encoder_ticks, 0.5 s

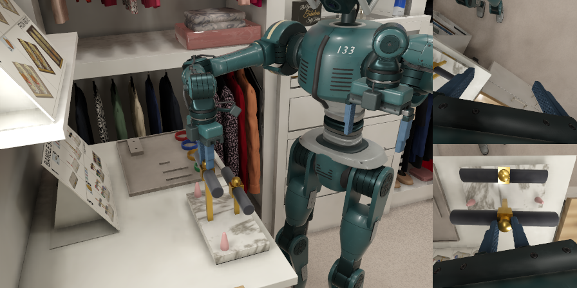R joints 82 19 -75 79 80 -100 69, 516 -67 220, -1 0 -100, 18 98 0, 24. L joints 116 71 -90 131 -66 103 -117, 309 267 338, 0 0 -100, 0 100 0, 110. Torso joints 510. Base. Camera 1034 617 710, -56 -69 -46, -77 64 -4
2978,2262,1192,2952,2963,906,2833,24,3373,2855,1028,3533,1292,3223,711,110,510,0,0,2048

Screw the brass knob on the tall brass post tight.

2978,2261,1196,2951,2963,902,2850,0,3373,2856,1028,3534,1292,3223,711,110,511,0,0,2048
